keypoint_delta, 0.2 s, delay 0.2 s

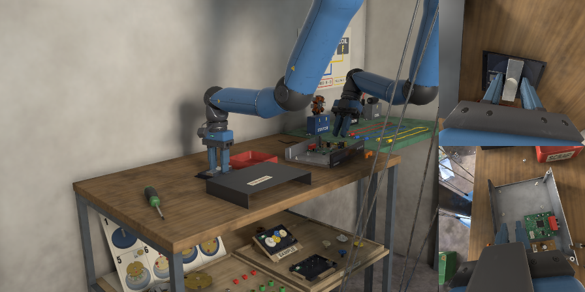R 418 338 1495, -38 82 -43, -75 0 67, 19. L -18 394 1317, 0 100 0, -75 0 66, 40. Base. Camera 427, -1 24 97, 100 4 0

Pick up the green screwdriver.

R500500500 L500478500503499496497499503 B500500500
